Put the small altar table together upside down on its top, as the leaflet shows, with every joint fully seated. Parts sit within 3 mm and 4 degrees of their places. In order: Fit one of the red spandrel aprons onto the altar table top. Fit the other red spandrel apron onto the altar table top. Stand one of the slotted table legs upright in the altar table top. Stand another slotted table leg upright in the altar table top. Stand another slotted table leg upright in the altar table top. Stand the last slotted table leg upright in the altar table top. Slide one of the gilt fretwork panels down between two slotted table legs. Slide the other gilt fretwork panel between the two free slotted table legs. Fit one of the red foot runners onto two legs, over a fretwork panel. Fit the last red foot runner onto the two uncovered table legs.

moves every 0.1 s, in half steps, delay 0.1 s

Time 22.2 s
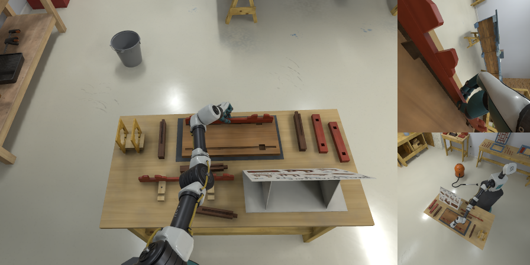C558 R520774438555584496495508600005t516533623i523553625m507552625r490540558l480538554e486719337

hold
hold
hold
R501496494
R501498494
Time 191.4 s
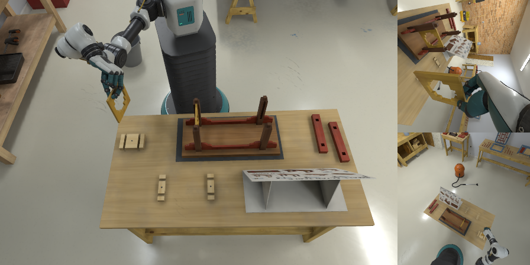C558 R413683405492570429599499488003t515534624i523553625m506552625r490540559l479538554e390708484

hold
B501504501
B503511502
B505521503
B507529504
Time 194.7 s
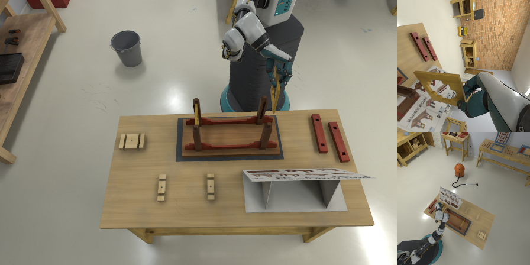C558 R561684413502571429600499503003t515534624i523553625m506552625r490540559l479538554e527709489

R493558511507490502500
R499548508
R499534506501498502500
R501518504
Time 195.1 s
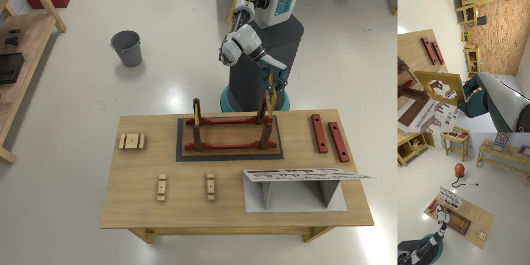C558 R559697415505574432600501509003t515534624i523553625m506552625r490540559l479538554e523717491

hold
hold
hold
hold
hold
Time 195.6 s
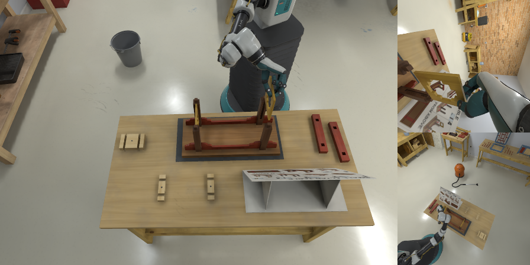C558 R559698415505574433600501508003t515534624i523553625m506552625r490540559l479538554e523718491

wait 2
R504500505
R505506503
R504518502
R502528503
R501528504
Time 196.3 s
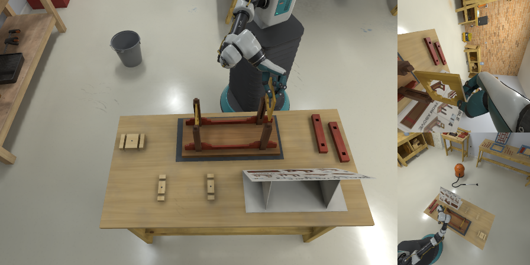C558 R560702415505574433600501509003t515534624i523553625m506552625r490540559l479538554e522720492

R500518503
hold
hold
hold
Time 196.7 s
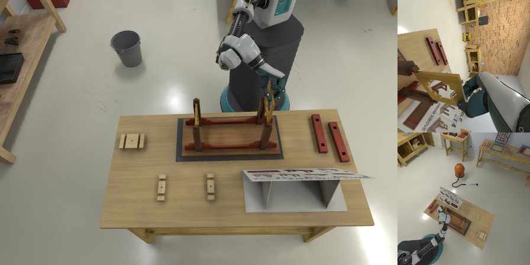C558 R560705415505574433600501508003t515534624i523553625m506552625r490540559l479538554e521722493

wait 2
R501498504
R501500504
R501502504
R501504504
R501504504
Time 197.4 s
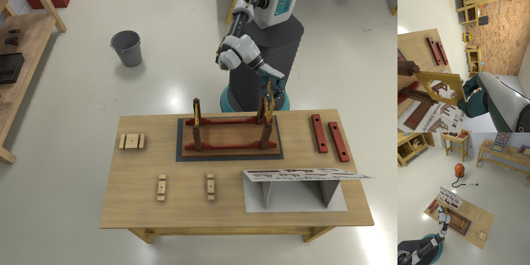C558 R560706415505574433600501509003t515534624i523553625m506552625r490540559l479538554e520723493

R502506503
R502506503
R502506503
R501504504
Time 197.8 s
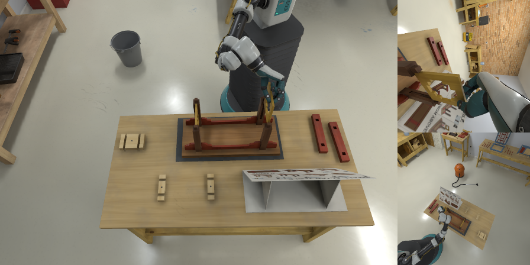C558 R560708415505574433600501508003t515534624i523553625m506552625r490540559l479538554e520724494

hold
hold
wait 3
R501508502
R501524502
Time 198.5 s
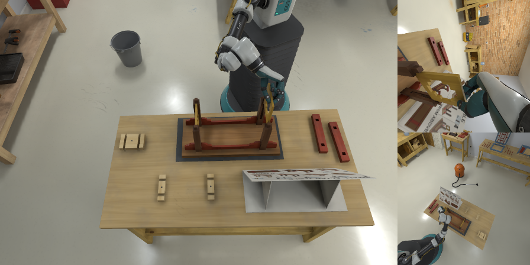C558 R560709415505574433600501508003t515534624i523553625m506552625r490540559l479538554e519725494

R500540503
R501546504
R501552504
R501554504
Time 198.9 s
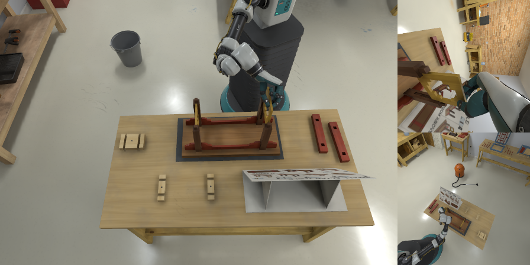C558 R560716415505574433600501508003t515534624i523553625m506552625r490540559l479538554e517729496

R500556503
R501556502
R502552503
R502546503
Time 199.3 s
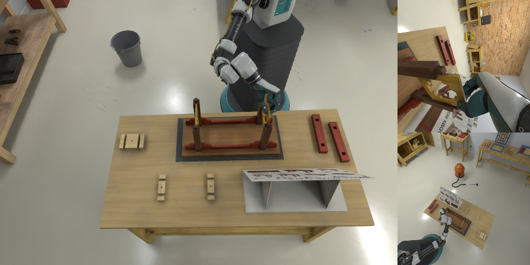C558 R560727415505574433600501508003t515534624i523553625m506552625r490540559l479538554e514735500

R500538503
R500530503
R500522503
R502516503
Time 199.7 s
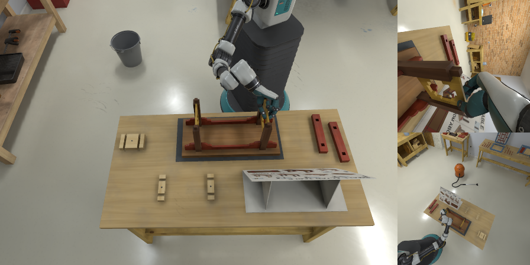C558 R559736415505574433600501509003t515534624i523553625m506552625r490540559l479538554e512739503

hold
R502500503
hold
hold
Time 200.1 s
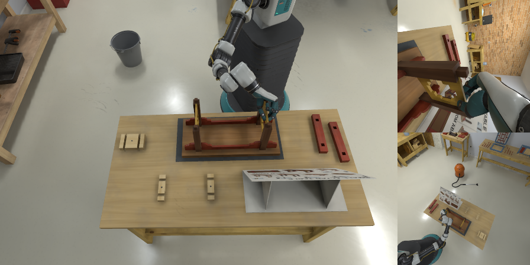C558 R560738415505574433600501508003t515534624i523553625m506552625r490540559l479538554e512740504

hold
Rt501509498i499496499m500495498l500500501
Rt499500500i500499500m500499500l500500501
Rt500498500i500502500m500502500l501500500
Rt500496500i500504500m500504500l501500500
Rt500491500i501514500m500515500r500500502l500500501
Rt500478500i500520500m500525500l500500503
Rt500476500i499524500m500527500r500501504
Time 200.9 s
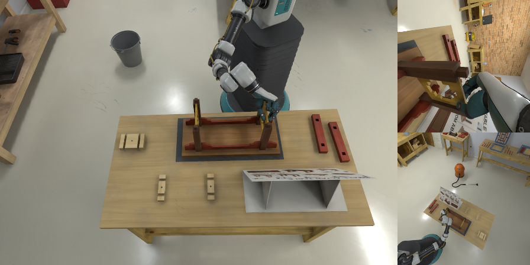C558 R560738415505574433600501508014t515529624i524558626m506558626r490540559l479538554e512740504

Rt500484500i500520500m500520500r500500504
Rr500500504l501500502
Rr500500502
Rr500500502
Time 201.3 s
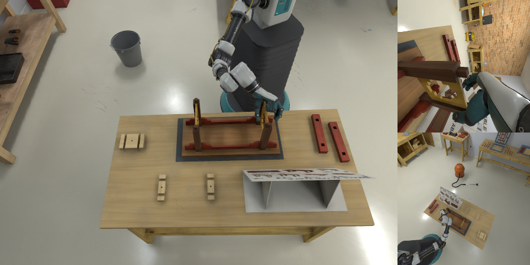C558 R560738415505574433600501508062t515507624i524584626m506585626r490540564l479538557e512740504

Rl500501501
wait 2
Rl500500501
hold
R501484507
R500464516
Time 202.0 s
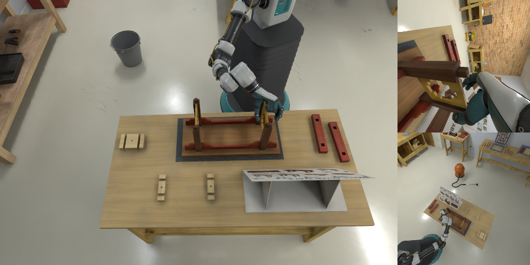C558 R560738415505574433600501508064t515507624i524586626m506586626r490540566l479539560e512740504

R500444520
R502436519
R511442511
R528454506
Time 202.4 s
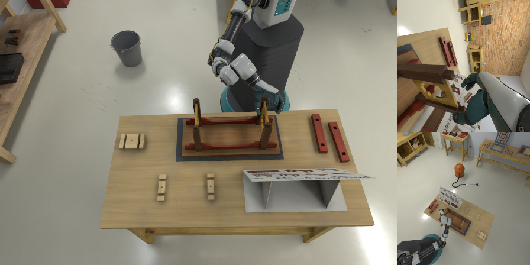C558 R559729418505574432600502508064t515507624i524586626m506586626r490540566l479539560e511737503

R552468505503500500500
R577482501
R596502498503502500500
R608526499
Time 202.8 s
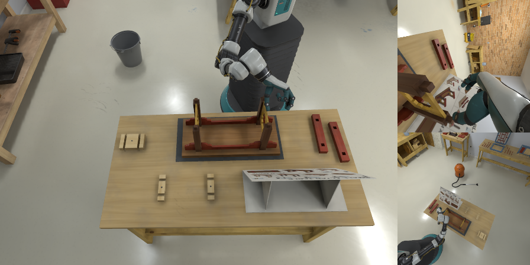C558 R571724417504575434600502508064t515507624i524586626m506586626r490540566l479539560e520736498

R611542499502502499500
R613550498502502499500
R613550498503502498500
R614552499
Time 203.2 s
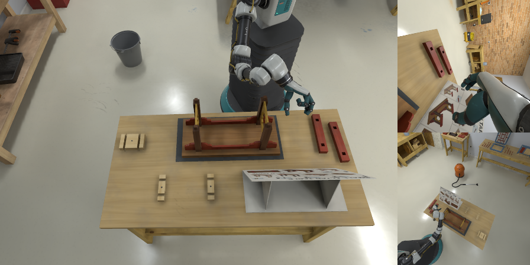C558 R595734416504576435600501507064t515507624i524586626m506586626r490540566l479539560e541743496

R614552499502502499500
R613552498502502499500
R613550498502502499500
R613550498503502500500
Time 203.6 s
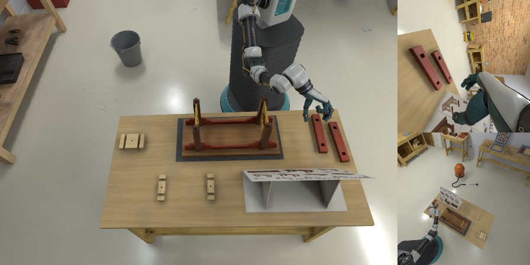C558 R617745415503577437600500505064t515507624i524586626m506586626r490540566l479539560e558746499

R611552499
R611556499502500499500
R605560501502500499500
R596566503
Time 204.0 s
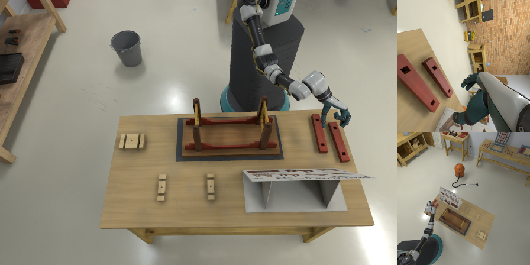C558 R638757415503579438600500505064t515507624i524586626m506586626r490540566l479539560e573745501

R576566506
R549568507500500500500
R522560505
R506548501
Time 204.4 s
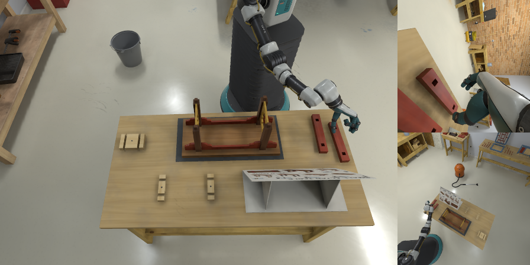C558 R649770415502579439600501504064t515507625i524586626m506586626r490540566l479539560e579744504

R502530499
R500512500
hold
hold
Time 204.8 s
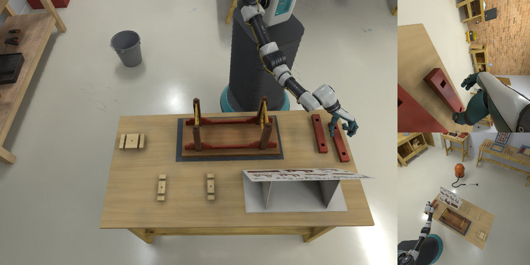C558 R650775415503579439600500504064t515507625i524586626m506586626r490540566l479539560e579745504

hold
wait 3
R500512497t500512500i500489500m500488500
R501528492
R500536490t500511500i500489500m500487500
